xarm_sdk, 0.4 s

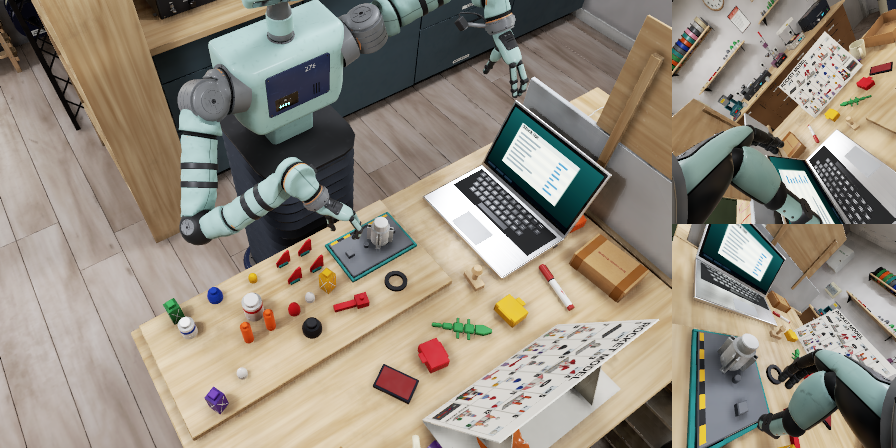R 419 -93 141, 7 5 -100, 81 58 9, 45, tips 13 10 105, 18 68 105, 3 68 105. L 437 339 405, 0 0 -100, -100 0 0, 81, tips 13 10 103, 18 -89 104, 3 -90 105. Base. Camera 1097 -550 1254, -51 32 -80, 56 83 -2
right.set_servo_cartesian([419.4, -92.5, 140.8, 174.9, 0.0, 125.3])
right.set_gripper_position(474)
right.move_thumb(12.9, 10.3, 104.5)
right.move_index(17.6, 67.7, 105.4)
right.move_middle(3.2, 67.9, 105.0)
left.set_servo_cartesian([437.1, 339.0, 404.8, 179.8, 0.0, -90.0])
left.set_gripper_position(850)
left.move_thumb(12.7, 10.3, 103.3)
left.move_index(17.8, -89.0, 104.3)
left.move_middle(3.4, -89.5, 105.2)
base.move(0.0, 0.0, 0.0)

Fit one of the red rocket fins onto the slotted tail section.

right.set_servo_cartesian([407.3, -202.5, 110.6, 172.7, 0.0, 95.6])
right.set_gripper_position(472)
right.move_thumb(13.0, 10.0, 104.5)
right.move_middle(3.2, 67.4, 105.0)
left.set_servo_cartesian([437.1, 339.1, 405.0, 179.8, 0.1, -90.0])
base.move(0.1, 0.2, 0.0)
